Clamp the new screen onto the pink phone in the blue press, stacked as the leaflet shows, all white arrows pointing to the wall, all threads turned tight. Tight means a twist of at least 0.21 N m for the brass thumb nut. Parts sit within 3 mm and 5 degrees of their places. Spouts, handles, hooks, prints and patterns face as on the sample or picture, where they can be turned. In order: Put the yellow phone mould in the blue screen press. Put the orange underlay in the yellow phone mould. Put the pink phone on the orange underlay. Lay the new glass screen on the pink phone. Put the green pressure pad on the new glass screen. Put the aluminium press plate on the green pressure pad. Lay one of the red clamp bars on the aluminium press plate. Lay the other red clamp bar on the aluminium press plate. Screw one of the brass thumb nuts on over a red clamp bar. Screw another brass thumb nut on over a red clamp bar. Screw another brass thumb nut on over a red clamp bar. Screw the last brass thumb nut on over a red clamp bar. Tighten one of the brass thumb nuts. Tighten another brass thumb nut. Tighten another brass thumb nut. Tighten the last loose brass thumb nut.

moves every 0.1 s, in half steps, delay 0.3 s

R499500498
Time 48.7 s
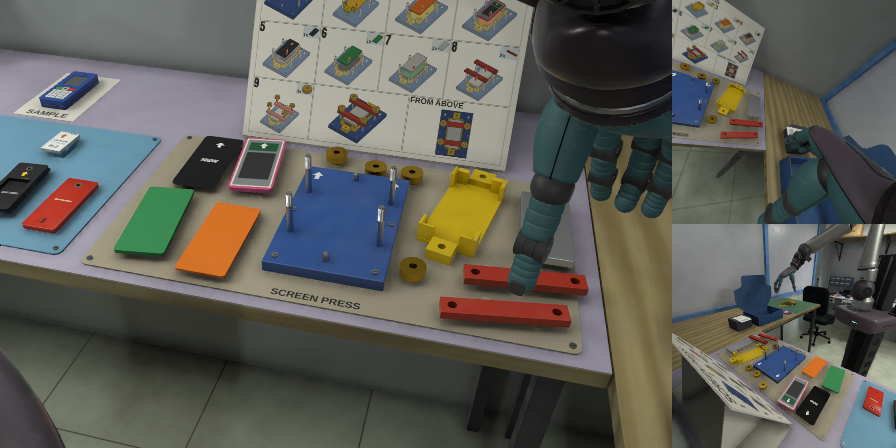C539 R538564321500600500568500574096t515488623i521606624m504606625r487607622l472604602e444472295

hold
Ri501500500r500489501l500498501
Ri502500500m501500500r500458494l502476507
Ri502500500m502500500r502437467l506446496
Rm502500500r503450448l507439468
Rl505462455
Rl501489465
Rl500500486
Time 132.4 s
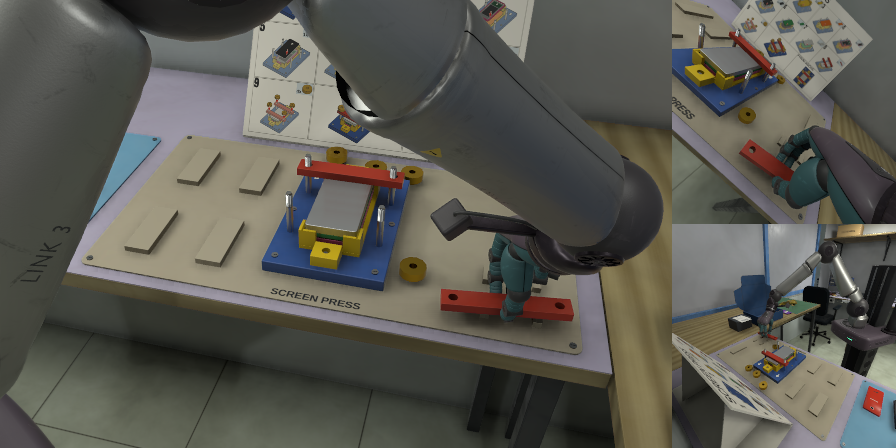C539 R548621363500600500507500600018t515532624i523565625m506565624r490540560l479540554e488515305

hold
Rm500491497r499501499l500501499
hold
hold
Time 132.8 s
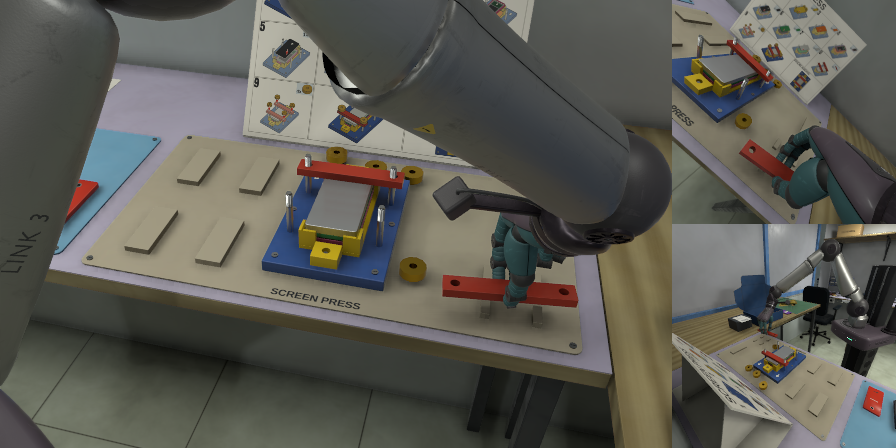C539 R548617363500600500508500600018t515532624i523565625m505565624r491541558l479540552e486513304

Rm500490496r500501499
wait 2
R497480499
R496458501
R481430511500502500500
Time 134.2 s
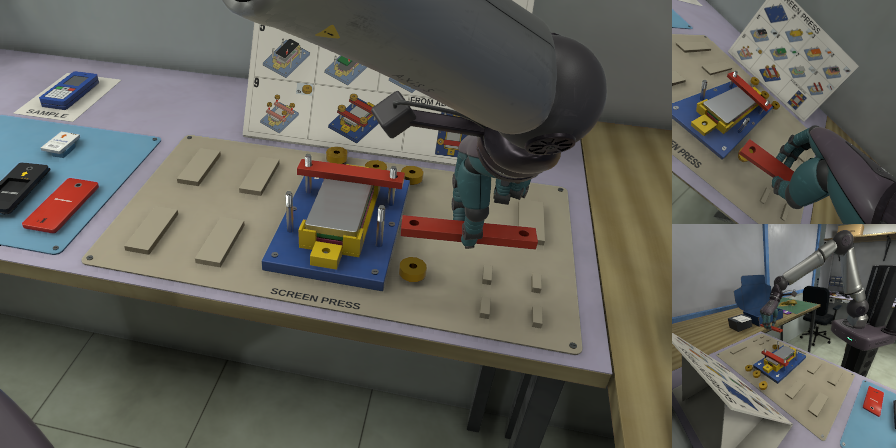C539 R534603372500600501511499599018t515532623i523565625m506565625r490542556l478541551e471505305

R391504564502506499500
R416508549502504499500
R442512534
R468514518
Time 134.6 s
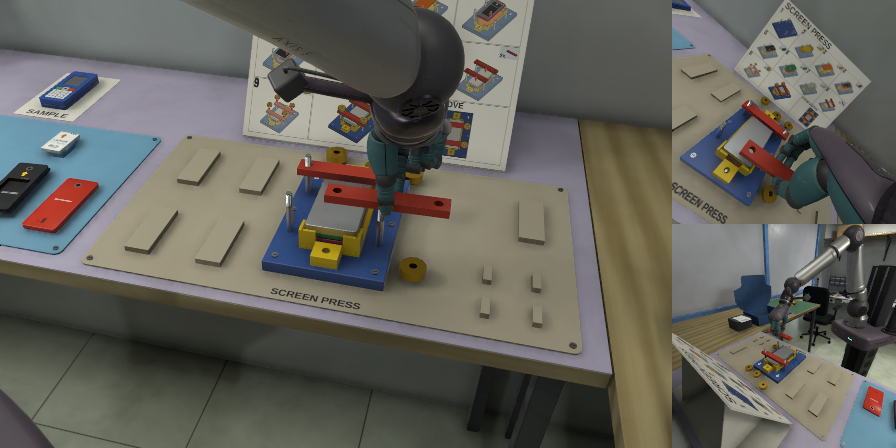C539 R514603385500600502517499599018t515532623i523565625m506565625r490542556l478541551e461501306

R486512507
hold
hold
hold
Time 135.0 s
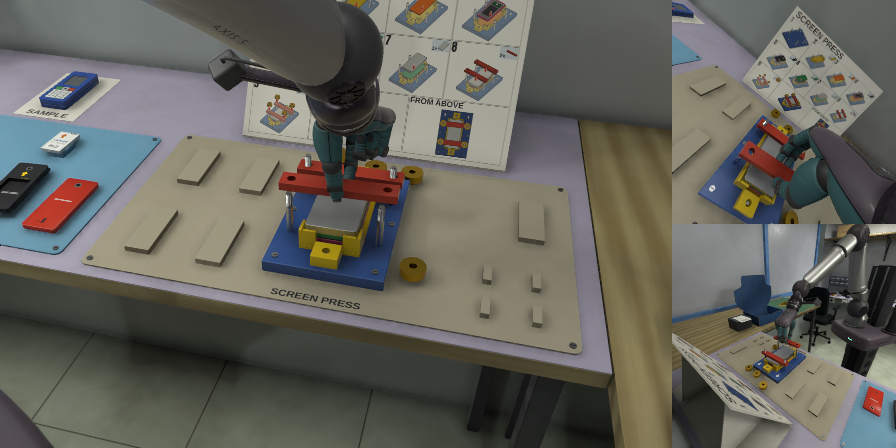C539 R502605392500600502519498598018t514531624i523565625m506565625r490543556l478541551e458501308

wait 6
R499506498500506500500
R497514499500510500500
R497524499
R499526498
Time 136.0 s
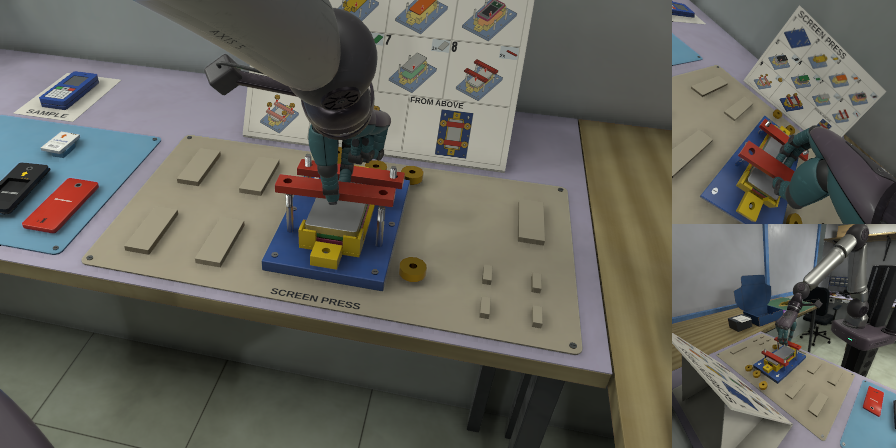C539 R502606392500600502519498598018t514531624i523565625m506565625r490543556l478541551e458501308

R499526498500502500500t503518494
R501526497
R499522498
R499520498
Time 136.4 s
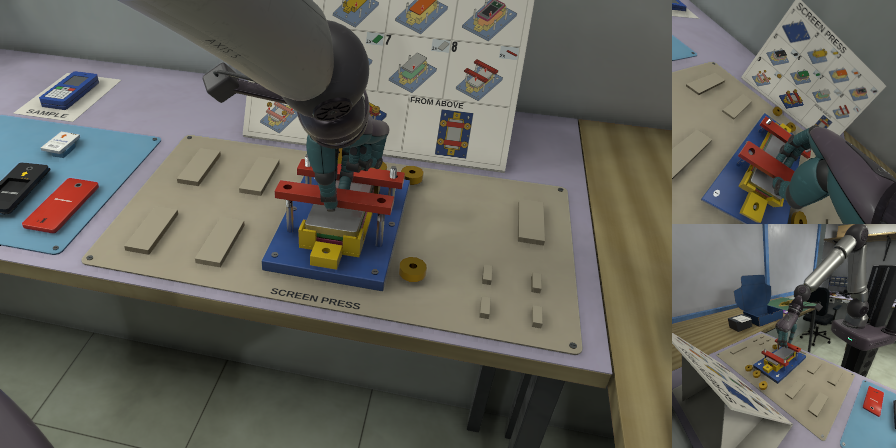C539 R501609393500600502523498597018t514531624i523565625m506565625r490543556l478541551e459501309

hold
hold
hold
hold
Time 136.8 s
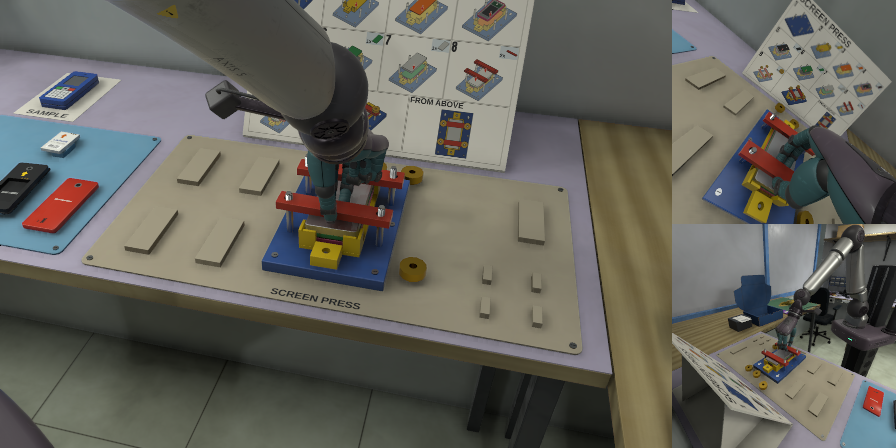C539 R502614393500600502523498597018t514531624i523565625m506565625r490543556l478541551e462502310

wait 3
Rt501509497i500495499m500495498
Rt500501500i500499500m500499500
Rt500498500i500502500m500502500
Rt500496500i500504500m500504500
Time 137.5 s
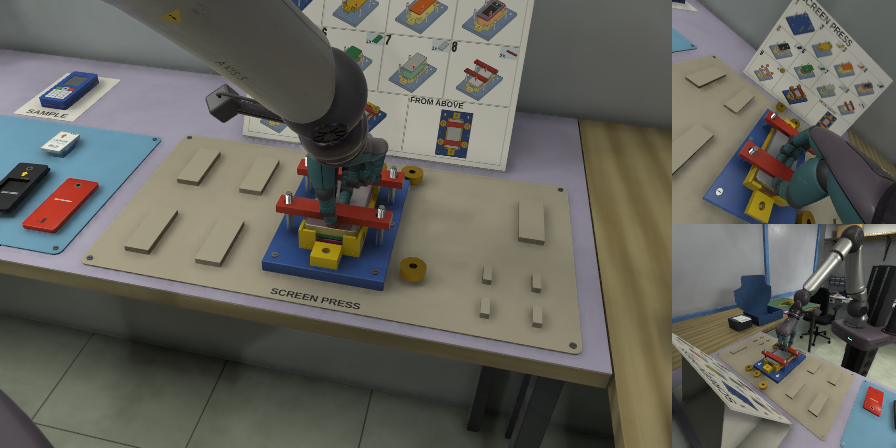C539 R501614393500600502523498597018t514531624i523565625m506565625r490543556l478541551e463503310

Rt500496500i500504500
Ri500502500
Ri500499500
Rt500497501
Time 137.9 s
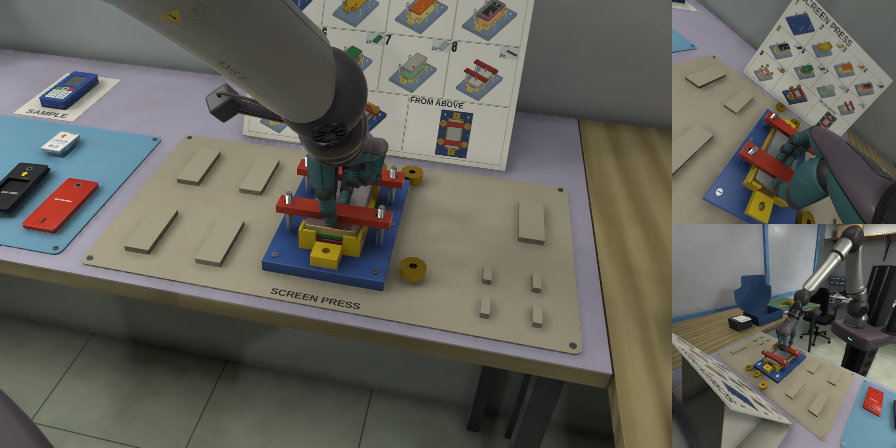C539 R501614393500600502523498597023t514530623i523567625m506567625r490543556l478541551e463503310

R501492497
R501476497
R508452493t500496500r500500501
R522428486t501498500i500501500m500501500r500499502l501498503
R547426472498500501500t501492500i500508500m500507500r500498506l500498505
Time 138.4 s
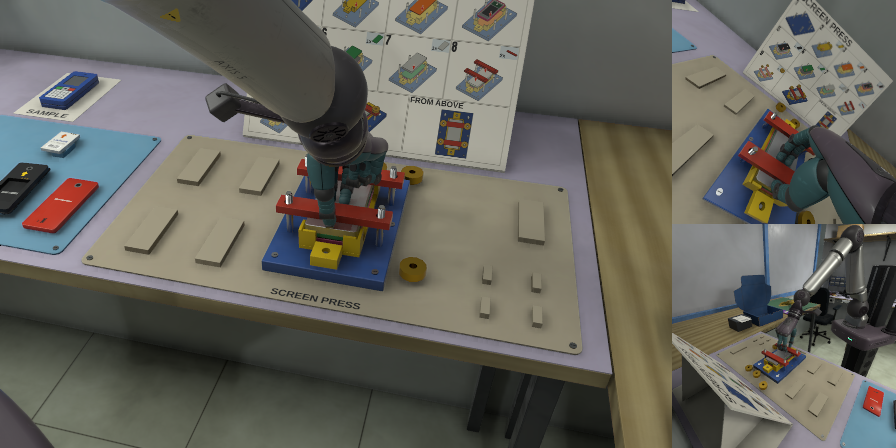C539 R501614393500600502523498597027t514526624i524568625m506569625r490543556l478541551e463503310

R579442459m500507500r500499504l500499504
R602474446i500507500r500497504l500500502e523506498
R613508440497500499500m500502500r500498504l500500502
R596542448497498499500
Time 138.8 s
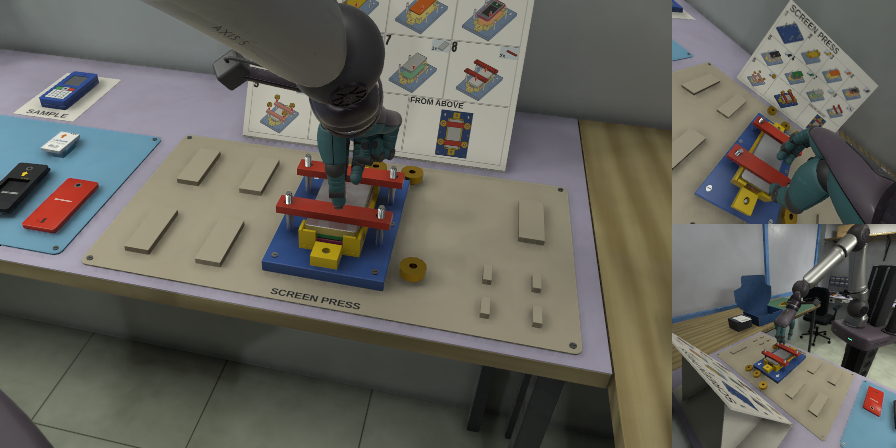C539 R506604390500600502523498597037t515521624i524572625m506573625r490541560l478539555e457500307

R566574464
R533586480r500501501l501500502
R511576490r500501501
R502552495r500501501
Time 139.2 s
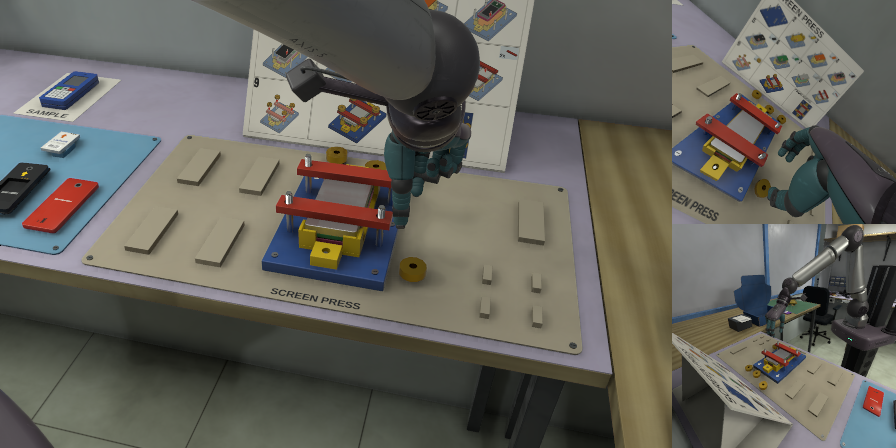C539 R523605382500600500523500597044t515517624i524577625m506577625r490539564l478539557e463502308

Rr500500501l500500501
R499510498
R497502499
hold
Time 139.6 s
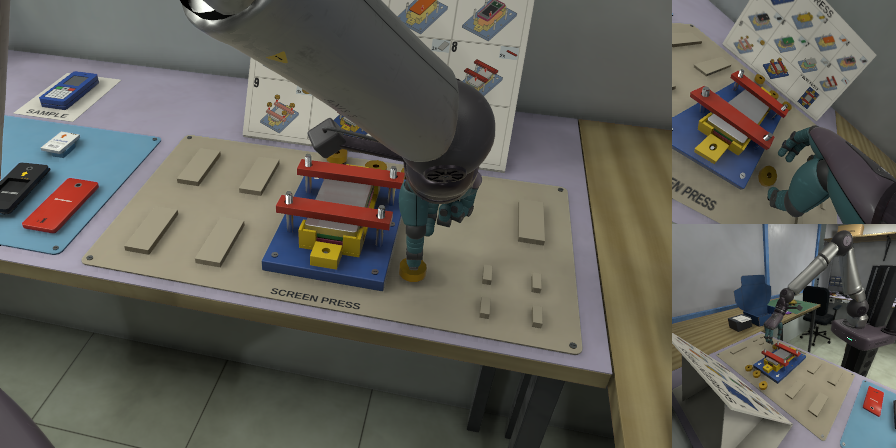C539 R525617380500600500522500597045t515517624i524577625m506577625r490540565l479539559e472506309

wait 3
R499510498
R499522498
R499536498
R499540498
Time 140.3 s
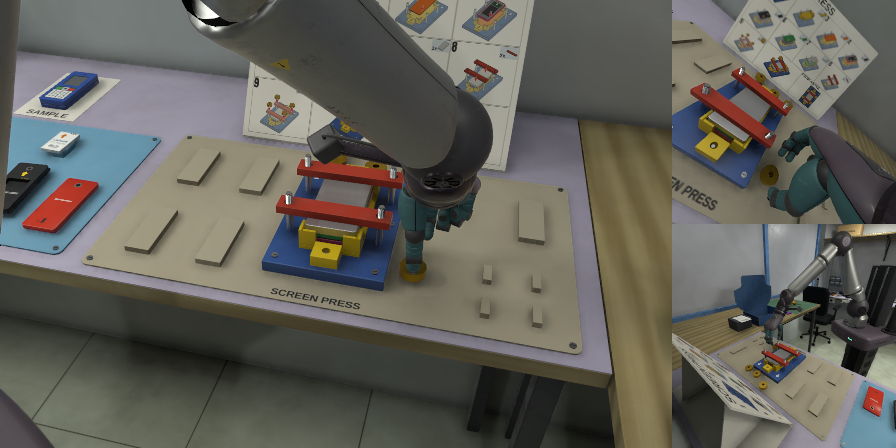C539 R525618380500600500522500597045t515517624i524577625m506577625r490540566l479539559e473507309

R499536498
R499526498
hold
hold
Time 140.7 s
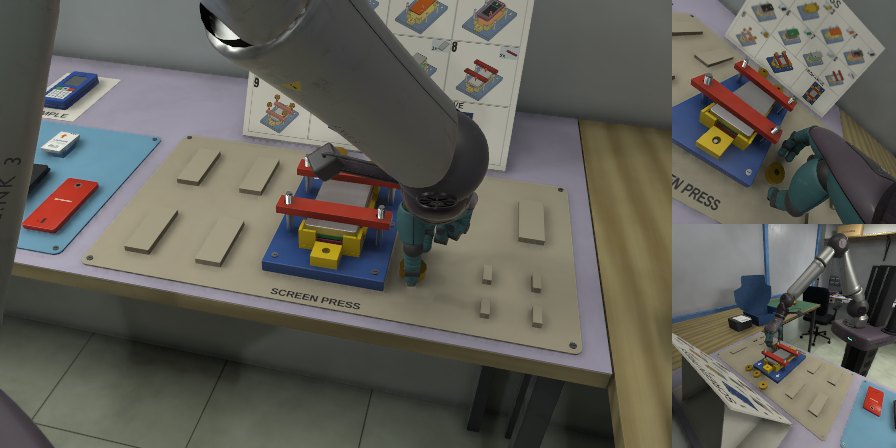C539 R525623380500600500522500598045t515517624i524577625m506577625r490540566l479539559e477509310

R499500498
Rt500506500i500495500m500494500
Rt500512500i500489500m500488500
Ri500489500m500488500
Rt500510500i500489500m500493500
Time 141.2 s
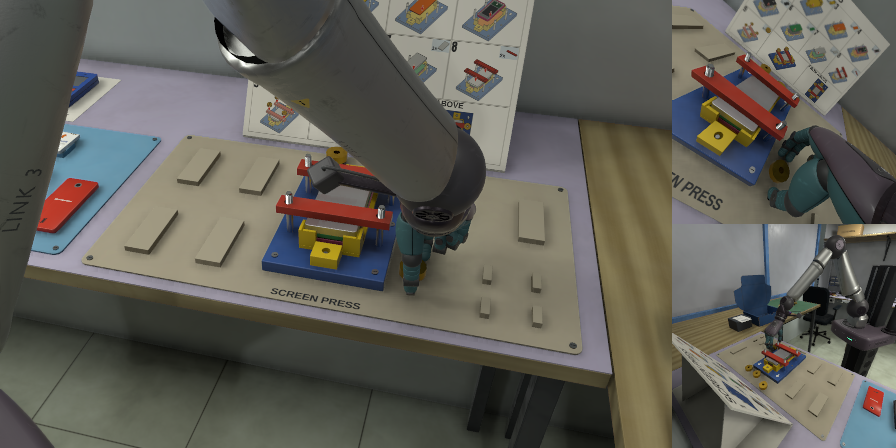C539 R525626380500600500522500597045t515517624i524577625m506577625r490540566l479539559e479510310

Rt500502499i500500499m500500499
Rt501507498i499499499m500499499r500500498l500500498
Rt502512496i499497498m500496498r500500497l501500497
Ri499495499
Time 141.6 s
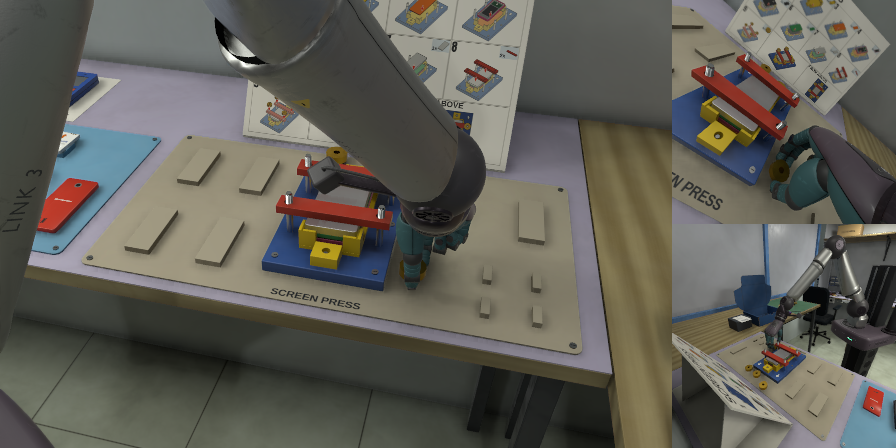C539 R525626380500600500522500597025t515526625i524567626m506566626r490540566l479539559e480510310

Rt501512497i499492499m500493498r500500497l501501498
R499492498r500500497l500500498
R499486498i499492498r500500497l500500498
R499474498r500500497l500500498
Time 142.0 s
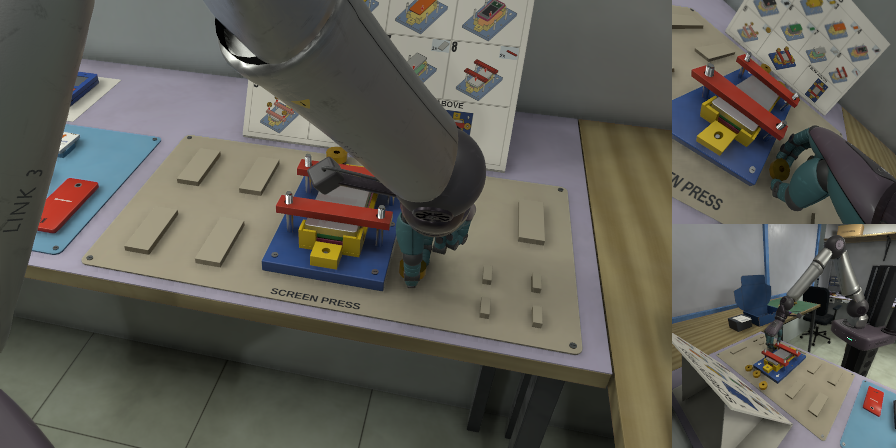C539 R525626380500600500522500597024t516529624i524568625m506566625r490540563l479539557e480510310

R499464498
R499460498t500512497r500501497l500501498
R499464498
R499476498
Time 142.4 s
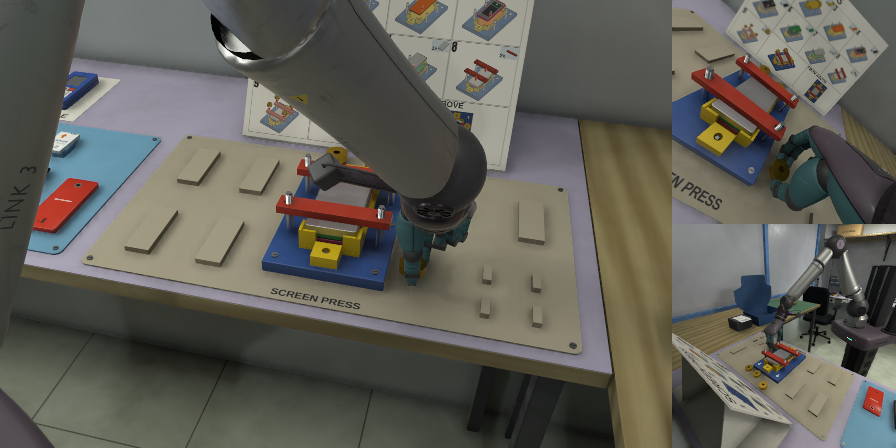C539 R525625380500600500522500597023t516528624i523567625m506565625r491540560l479540554e478510310

R499488498r499501499l500501499
hold
hold
Rr500502499l500500499
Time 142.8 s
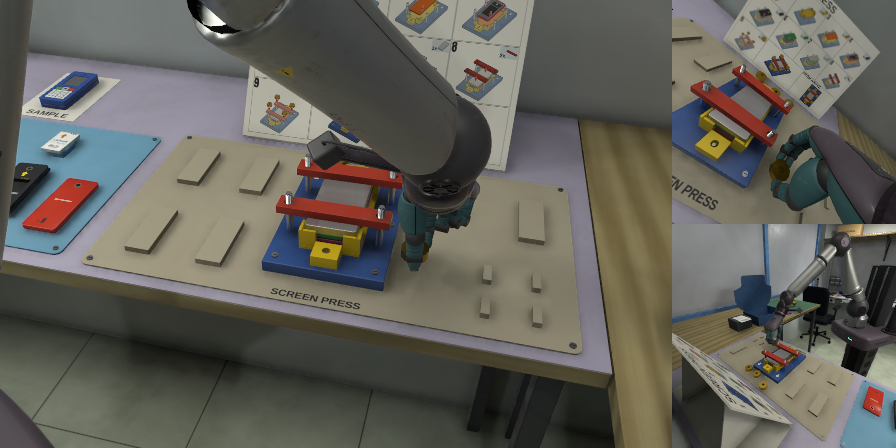C539 R525619380500600500522500598023t515528624i523567625m506565625r491541557l479541552e474507309

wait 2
R499480498
R497460499500504500500
R496432501500520500500
R491420505500540500500
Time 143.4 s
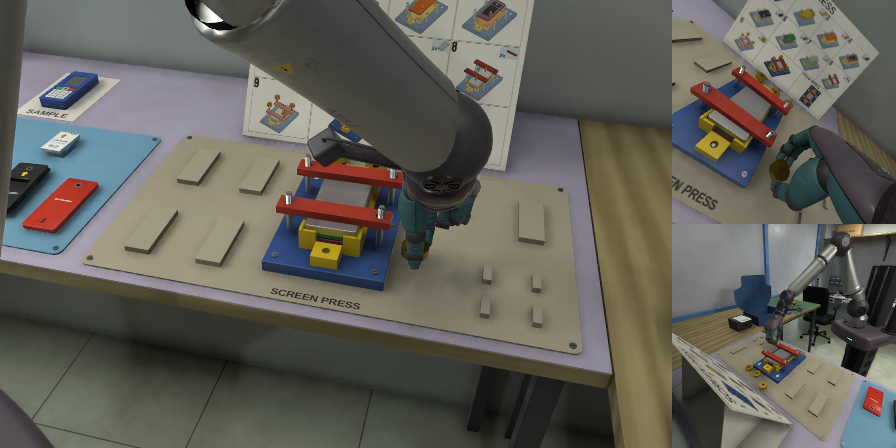C539 R525619380500600500522500597023t515528624i523567625m506565625r490543556l478542551e474507309

R486428509500556500500
R480448516501564502500
R477464519500566500500
R474478522500566500500
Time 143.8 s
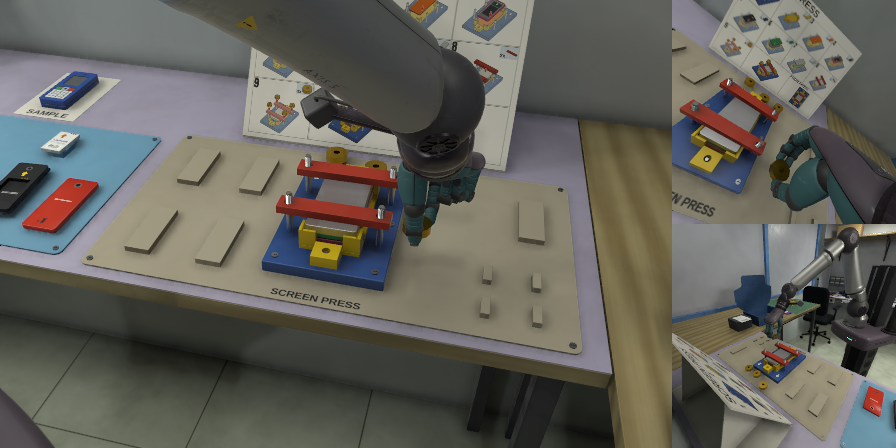C539 R525609381500600500534500594023t515528624i523567625m506565625r490543556l478542551e467504309

R471488525502564499500e419498548
R468494529502564499500e422506556
R470502528502558499500e429512557
R471510525500550500500
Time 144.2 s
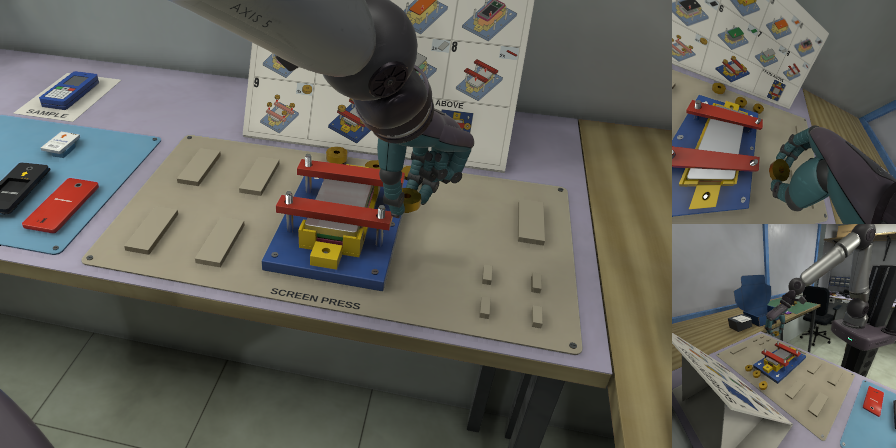C539 R521603384500600499566501575023t515528624i523567625m506565625r490543556l478542551e452501313

R479512518500534500500
R486512509
R494508502
R499504498
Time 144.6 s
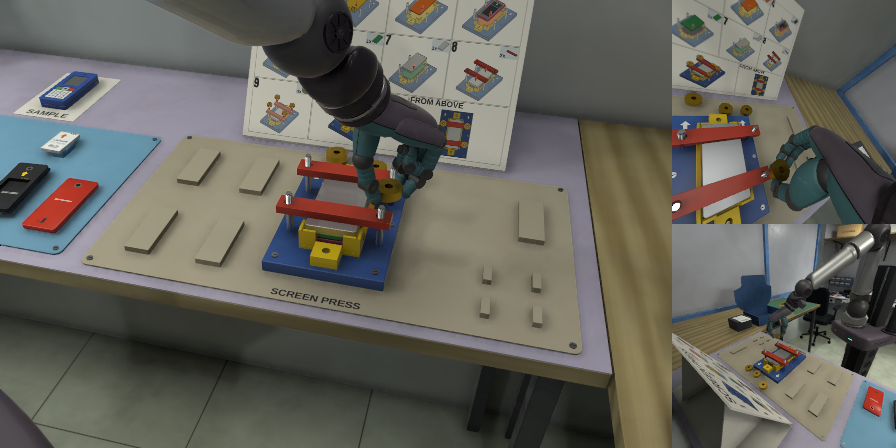C539 R516604388499600500586501552023t515528624i523567625m506565625r490543556l478542551e441502322

hold
hold
hold
hold
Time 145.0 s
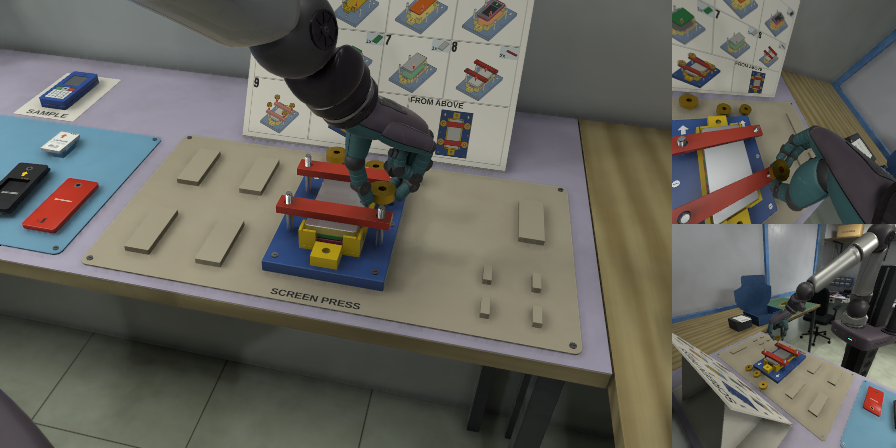C539 R515606389499600500588501547023t515528624i523567625m506565625r490543556l478542551e437503326

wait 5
R501498496
hold
hold
hold
R501500497
R501504496
R501510496
R499512496
R499514496
R499514498
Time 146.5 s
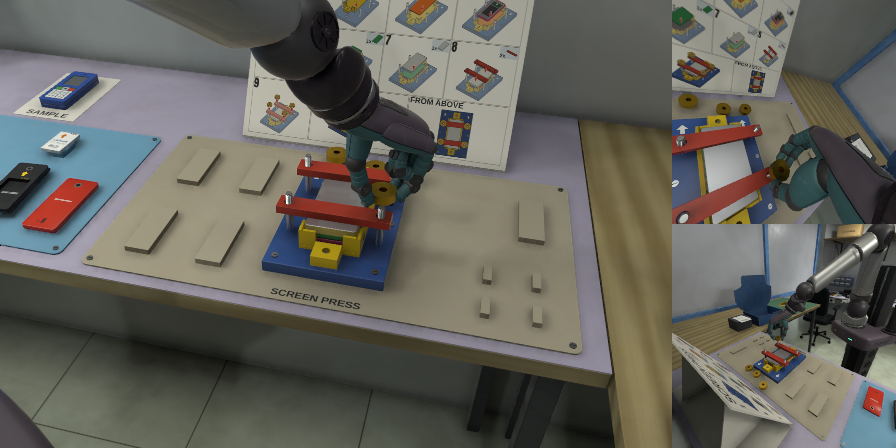C539 R516606389499600500588501547023t515528624i523567625m506565625r490543556l478542551e438503326

R501514497
R501514497
hold
hold
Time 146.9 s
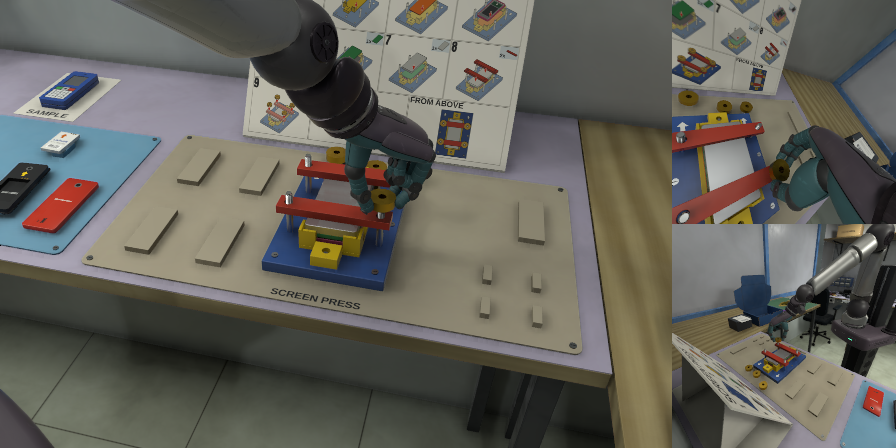C539 R515608389499600500588501547023t515528624i523567625m506565625r490543556l478542551e438504327

hold
R504500501t501509498i500496499m500496499
R509500507t500502500i500499500m500499500
R510500522t500499500i500501500m500501500
R511500536t500498500i500504500m500504500
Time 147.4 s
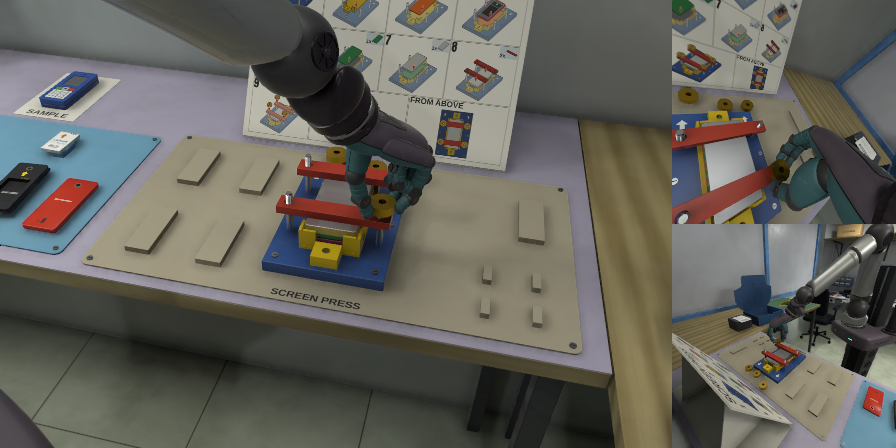C539 R516610389499600500588501547023t515528624i523567625m506565625r490543556l478542551e438505328

R518500545502500499500t501498499i500507500m500508500
R528502543t502500499m500508500r500499502l500499501
R544500529i500504500r500498506l501498505
R552500509t500505499r500499504l500499504
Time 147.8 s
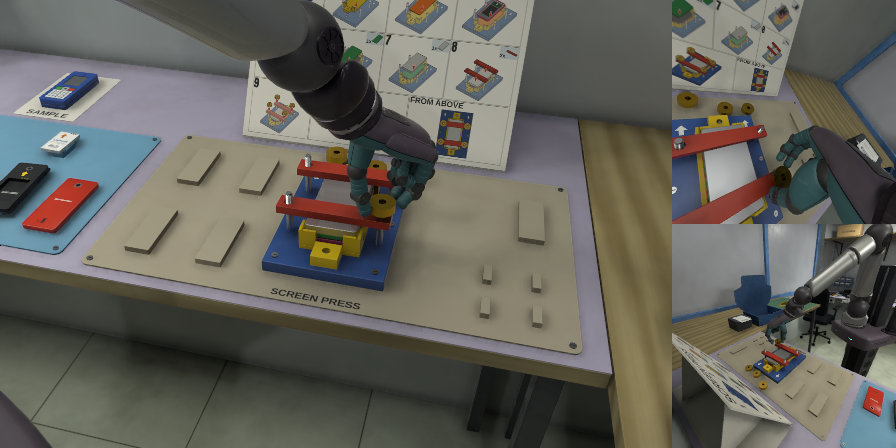C539 R517610392499600500588501547035t513518625i524569625m506567625r490543556l478542551e439506330

R552500484t499506499r500497504l501499506
R542500464t495506500r500498504
R522500448t494503500l501499504
R497500446t493499500l500500502
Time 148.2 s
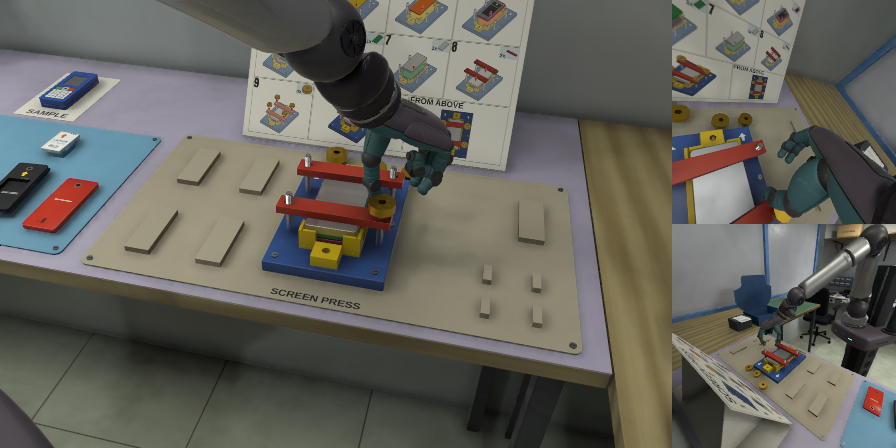C539 R523610398499600500588500547041t520517624i524574625m506574625r490541561l478540555e443508335

R474500452t494496501r500501501
R460500465t496494501r500501501
R451500488t499493501r500501501
R454500508t501496500
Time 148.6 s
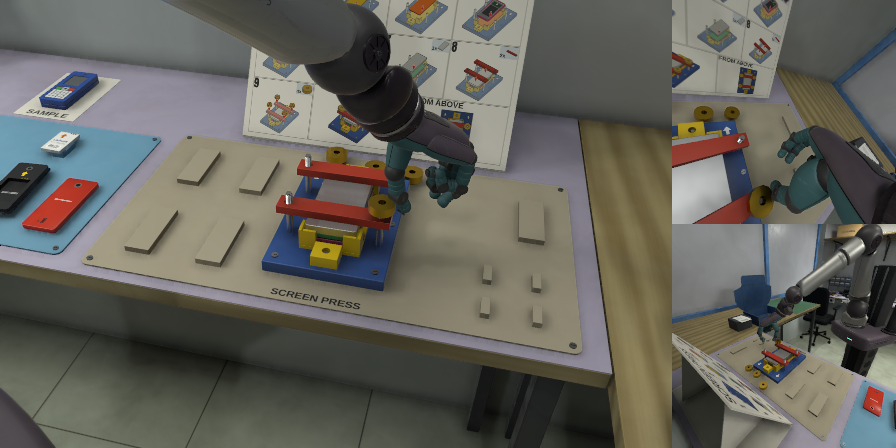C539 R526610391499600501588500547033t514525623i524574625m506574625r490539564l479539559e447507332

R463500528t503498500r500500501
R478500540t504498500
R497500546t506499501
R518500545t506502501
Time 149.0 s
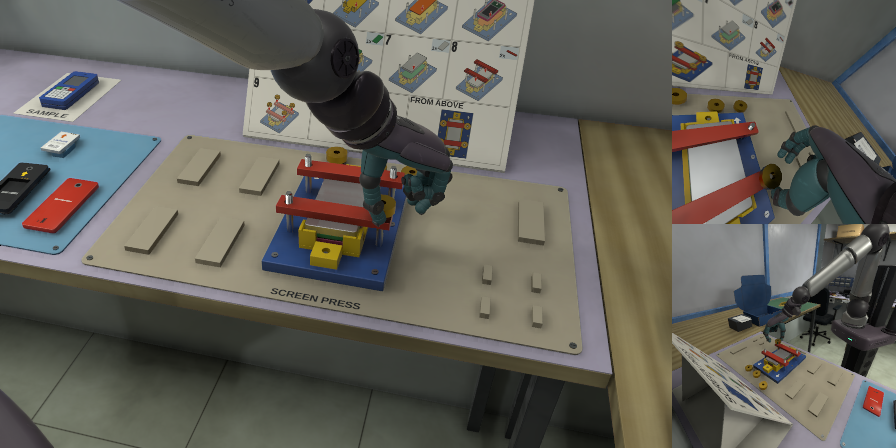C539 R519610389500600501588500547039t511520624i524574625m506574625r490540565l478539560e442505329

R537500531t505505500
R548500517t503507500
R552498492t501508499
R547498470t498508499
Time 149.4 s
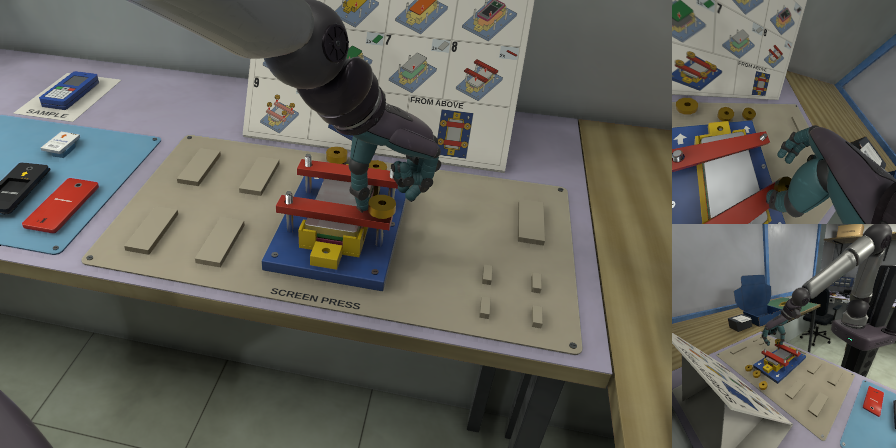C539 R518611396499600500588500547045t516514625i524574625m506574625r490540566l478539559e440507333

R529498451t495505499
R506498445t494501500
R482500449t493497500
R464500460t495494501
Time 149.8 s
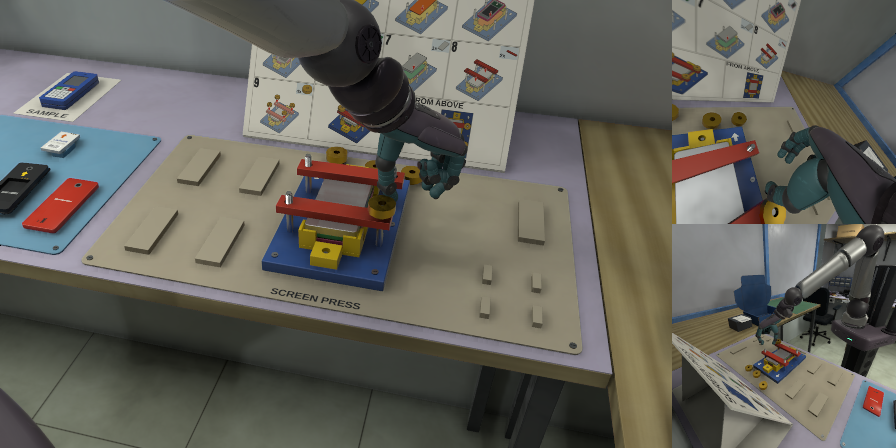C539 R526611396500600500588500547036t521523624i524574625m506574625r490540566l478539559e446508335

R453500481t497492501
R451500500t499491501
R459500521t501492501
R470500536t504494501
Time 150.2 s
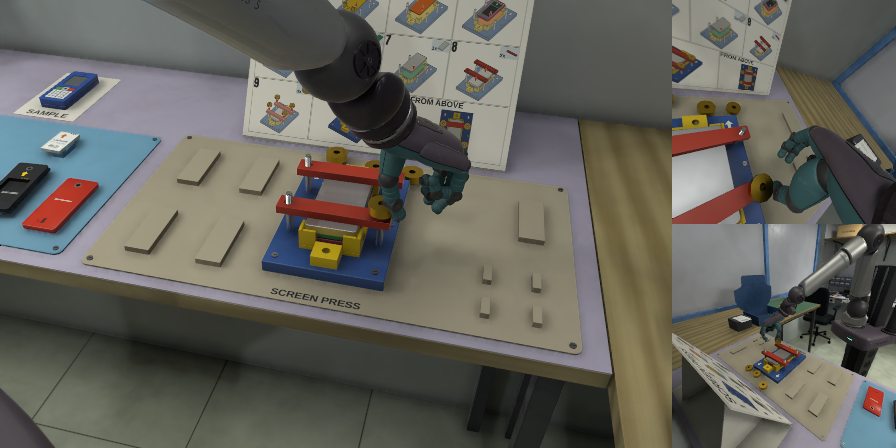C539 R524611388500600501588500547034t513525624i524574625m506574625r490540566l478539559e445506330

R491500546t505497501
R510500545t506500500
R529500534t506503500
R543500521t504506500
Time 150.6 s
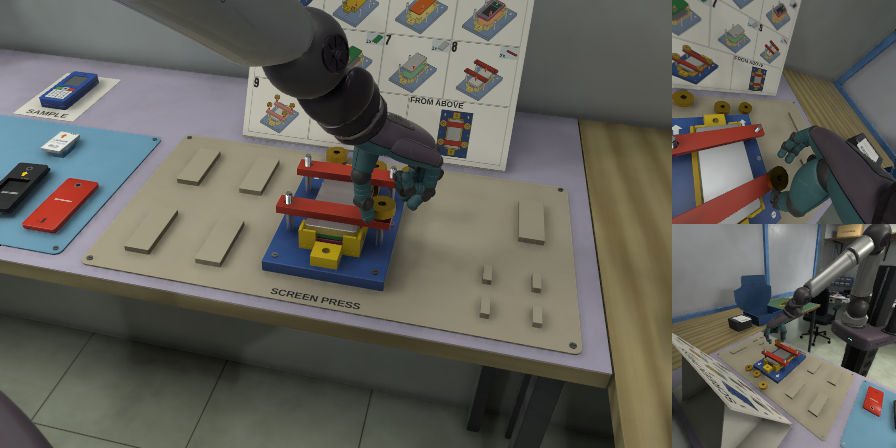C539 R517611392500600500588500547044t511515624i524574625m506574625r490540566l478539559e440505330

R551498499t502508500
R551498477t499508499
R535498456t496508499
R514498444t494504499
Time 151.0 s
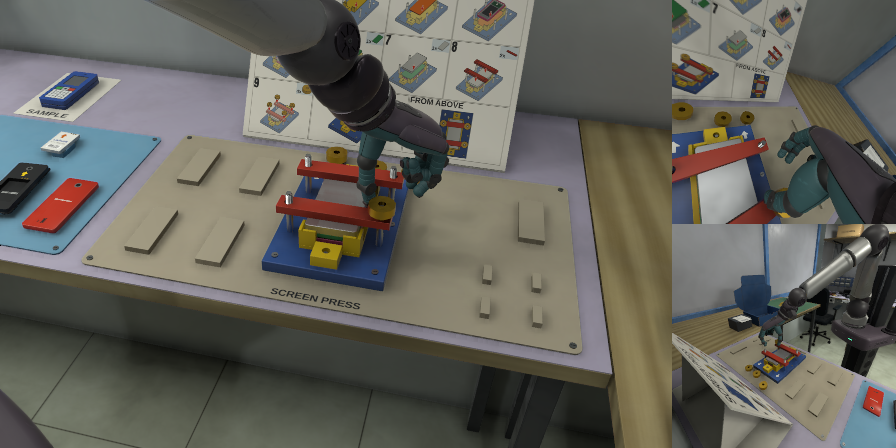C539 R521611398499600500588500547046t519513625i524574625m506574625r490540566l478539559e442508335

R487498445t494500500
R469500454t494496500
R456500473t496494501
R450502492t498492501
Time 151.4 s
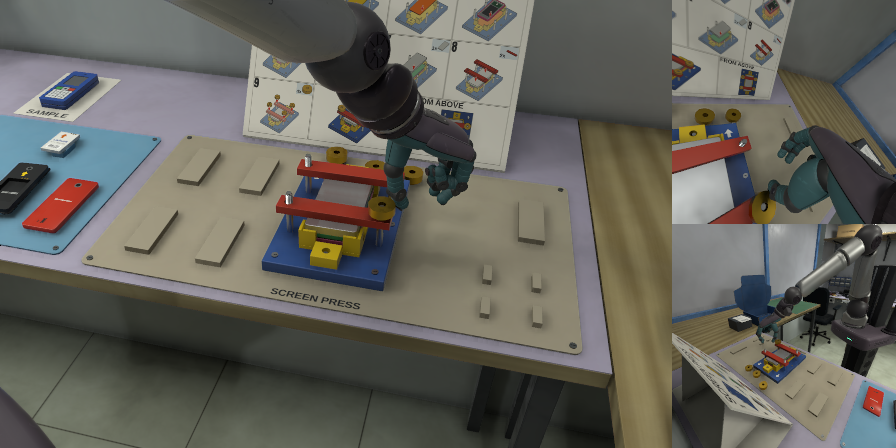C539 R527610392500600501588500547033t518526623i524574625m506574625r490540566l478539560e447508333

R454500514t500493501
R465500532t503493501
R484500544t505496501
R504500547t507499501
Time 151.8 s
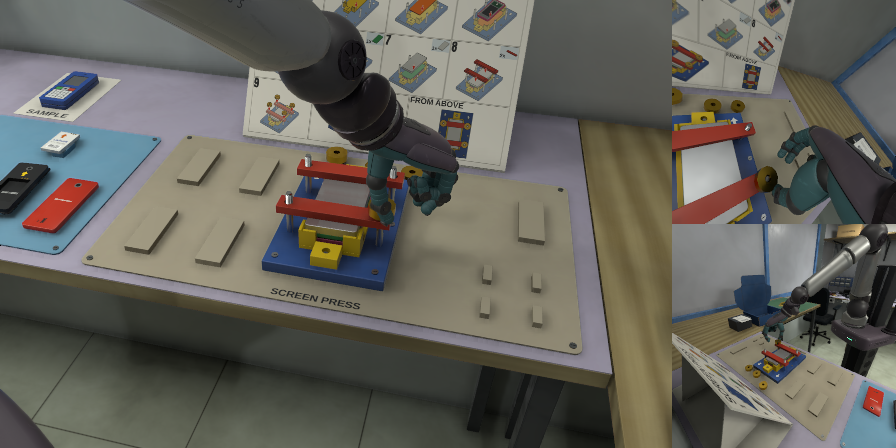C539 R521611388500600501588500547037t510522624i524574625m506574625r490540566l478539559e443505329

R524500538t507502500
R541500526t505505500
R551498505t503507500
R554498485t500508500
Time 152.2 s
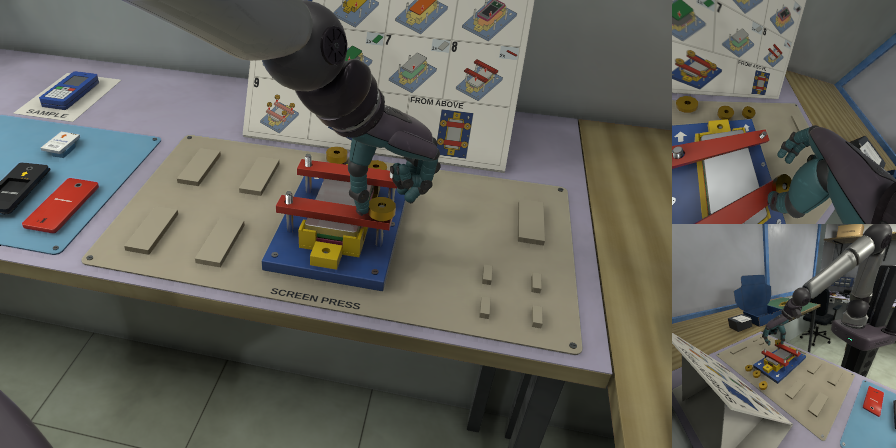C539 R518611395500600500588500547046t514513625i524574625m506574625r490540566l478539559e440507332

R549498472t497507499
R538498465t495505499
R515498452t494502499
R489498445t497499500
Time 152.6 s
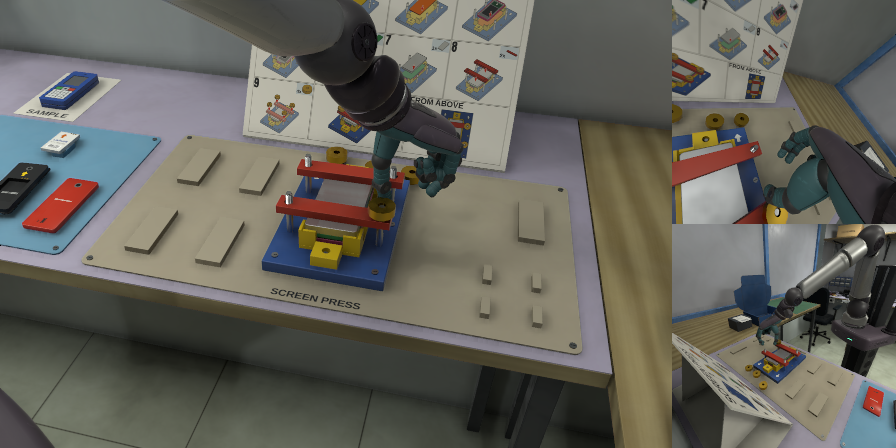C539 R525611397499600500588500547039t521519625i524574625m506574625r490540566l478539559e445509335

R461498446t499497500
R443500459
R435500489
R436500512
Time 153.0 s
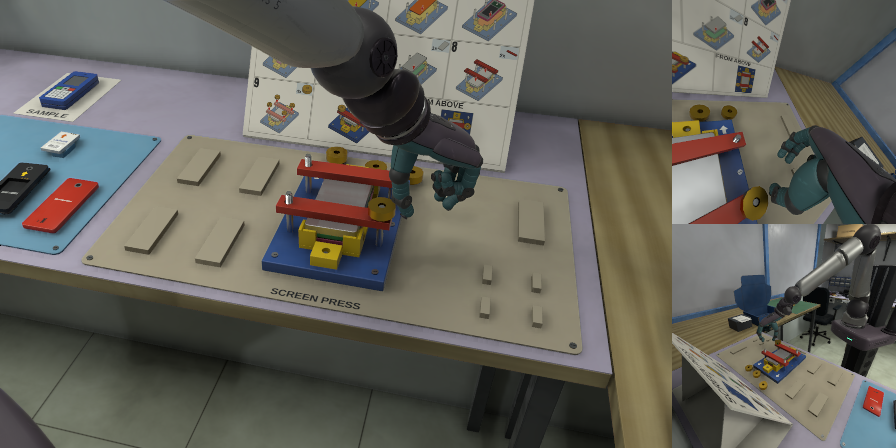C539 R527611390500600500588500547037t515522624i524574625m506574625r490540566l478539559e448507332

R456498520
R475498513
R492498503
hold
